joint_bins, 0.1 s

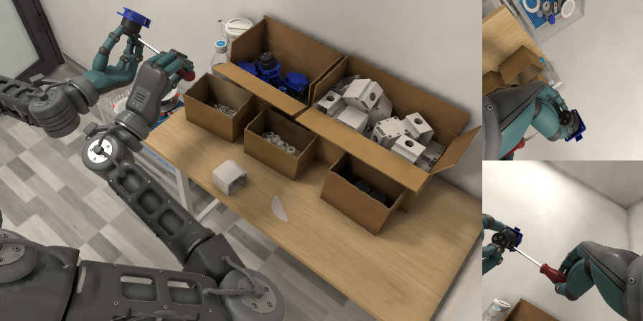R joints 50 44 -80 134 -51 -78 89, 502 -64 1017, 94 12 -32, 32 3 95, 18, tips 15 31 123, 21 64 125, 4 64 124, -12 62 121. L joints 39 33 -71 129 -42 -86 -103, 507 90 1019, 77 8 63, -63 0 77, 27, tips 16 -25 124, 24 -68 125, 6 -68 125, -11 -44 56. Torso joints 249. Base. Camera 91 -573 1579, 46 39 -80, 65 -76 0

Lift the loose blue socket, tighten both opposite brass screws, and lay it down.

130 126 135 132 151 123 119 8 128 128 128 128 128 128 128 128 128 128 128 128 128 129 124 122 112 133 138 32 128 126 128 128 129 128 128 129 128 128 128 128 128 128 128 128
